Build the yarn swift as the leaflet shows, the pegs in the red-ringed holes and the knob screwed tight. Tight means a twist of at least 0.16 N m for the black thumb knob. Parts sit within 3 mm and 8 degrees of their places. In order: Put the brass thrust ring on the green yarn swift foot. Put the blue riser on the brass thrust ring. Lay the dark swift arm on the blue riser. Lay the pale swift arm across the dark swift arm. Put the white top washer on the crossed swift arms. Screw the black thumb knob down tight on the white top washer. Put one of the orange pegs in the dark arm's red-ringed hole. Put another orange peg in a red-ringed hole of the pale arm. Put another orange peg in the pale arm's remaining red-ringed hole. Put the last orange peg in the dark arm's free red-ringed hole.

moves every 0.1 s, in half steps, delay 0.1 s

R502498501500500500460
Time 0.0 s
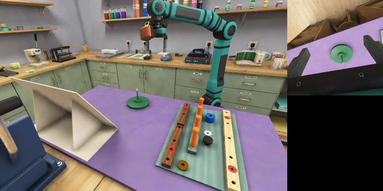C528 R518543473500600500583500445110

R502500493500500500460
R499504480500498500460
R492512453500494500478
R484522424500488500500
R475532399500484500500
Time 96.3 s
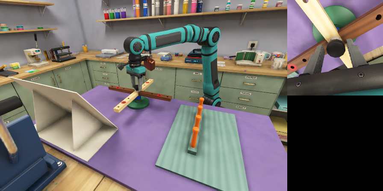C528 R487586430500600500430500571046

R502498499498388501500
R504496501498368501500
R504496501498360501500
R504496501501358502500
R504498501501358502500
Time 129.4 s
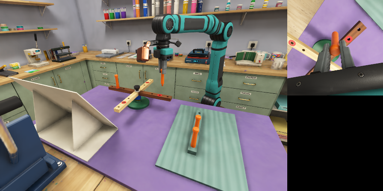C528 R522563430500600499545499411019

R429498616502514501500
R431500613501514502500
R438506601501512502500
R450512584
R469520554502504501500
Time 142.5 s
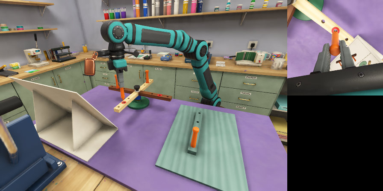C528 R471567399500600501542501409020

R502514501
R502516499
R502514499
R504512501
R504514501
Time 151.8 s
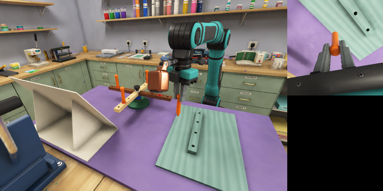C528 R532571370500600499556499417020

R459472633500514500500
R459472633500514500500
R459472633502514499500
R460478631502512501500
R465486617502510501500
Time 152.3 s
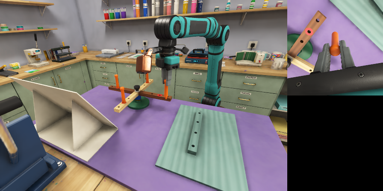C528 R523565398501600499547499412020

R472496598
R484508564500504500500
R492516533
R499514511
hold
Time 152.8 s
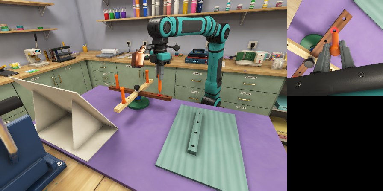C528 R518566414501600499543499410020

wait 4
R504498501
R506498498
hold
hold
hold
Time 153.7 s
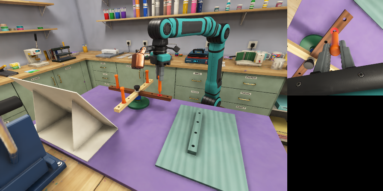C528 R518567414501600499543499410020

hold
R501504504
R501512504
R501518504
R502516501
R502514501
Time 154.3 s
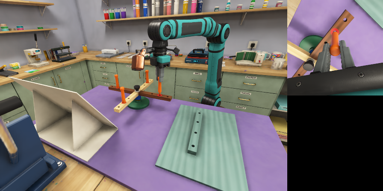C528 R518570414501600499543499410020

R502514501
R502514501
R502516501
R502514501
R502510501
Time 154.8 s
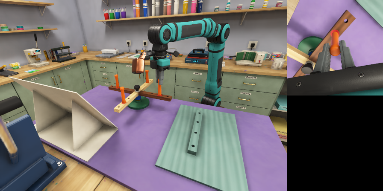C528 R518573414501600499543499410020

hold
hold
hold
R502498499500500500515
hold
hold
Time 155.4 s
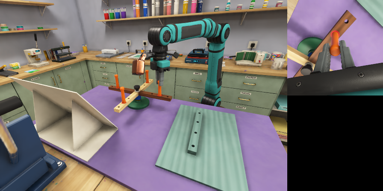C528 R518574414501600499543499410028

hold
R502494501
R502484501
R502466501
R502438501
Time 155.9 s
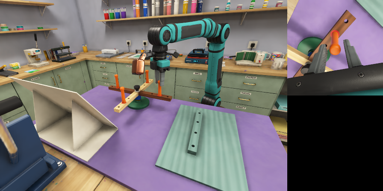C528 R518573414501600499543499410035

R505412503
R513394509
R526392520
R545408536
R560428548501500502500
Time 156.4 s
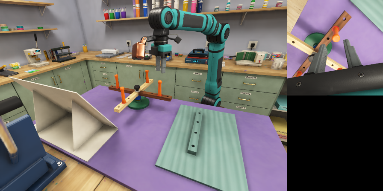C528 R520555416501600499543499410035

R560452548
R547468537
R528486521
R513494509
hold
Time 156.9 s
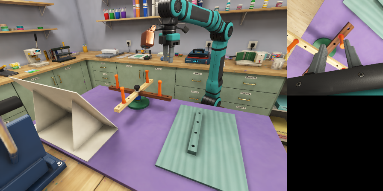C528 R529547424500600499543500410035

hold
hold
hold
hold
hold
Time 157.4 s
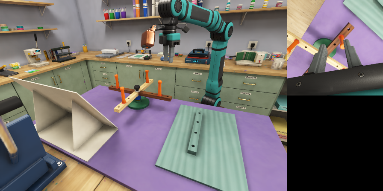C528 R530547424500600500543500410035

hold
hold
hold
hold
hold
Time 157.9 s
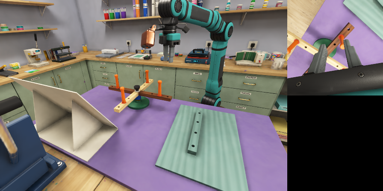C528 R530547424500600500543500410035

done
